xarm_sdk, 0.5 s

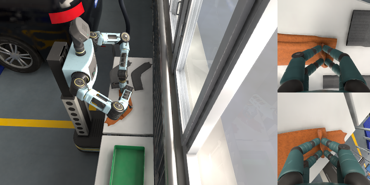R 304 -141 47, -31 -35 -89, -58 -67 46, 0, tips 19 -15 130, 19 1 130, -19 6 132, -19 -10 132. L 311 99 26, 0 0 -100, -24 97 0, 0, tips 18 4 131, 19 -12 131, -19 -7 128, -19 9 128. Base. Camera 466 -1037 1462, -1 62 -79, 100 4 2
right.set_servo_cartesian([304.0, -141.1, 47.2, 152.4, 0.3, -41.3])
right.set_gripper_position(0)
right.move_thumb(18.7, -14.8, 129.8)
right.move_index(18.6, 0.9, 129.6)
right.move_middle(-18.6, 6.2, 131.9)
right.move_ring(-18.6, -10.2, 131.6)
left.set_servo_cartesian([310.6, 99.0, 26.4, 180.0, 0.2, -165.9])
left.set_gripper_position(2)
left.move_thumb(18.5, 4.4, 131.4)
left.move_index(18.6, -12.1, 130.5)
left.move_middle(-18.6, -7.0, 128.1)
left.move_ring(-18.6, 9.0, 128.4)
base.move(0.0, 0.0, 0.0)

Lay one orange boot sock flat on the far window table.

right.set_servo_cartesian([309.1, -135.0, 40.1, 151.3, 0.2, -41.2])
right.move_thumb(18.6, -0.5, 123.6)
right.move_index(18.6, -18.7, 116.7)
right.move_middle(-18.6, -19.4, 115.8)
right.move_ring(-18.6, 15.5, 117.1)
left.set_servo_cartesian([310.4, 98.7, 26.5, 179.9, 0.2, -165.9])
left.set_gripper_position(0)
left.move_thumb(18.6, -12.4, 122.2)
left.move_index(18.6, 11.8, 118.6)
left.move_middle(-18.6, 8.6, 119.5)
left.move_ring(-18.6, -6.7, 119.9)
base.move(0.0, -0.1, 0.0)
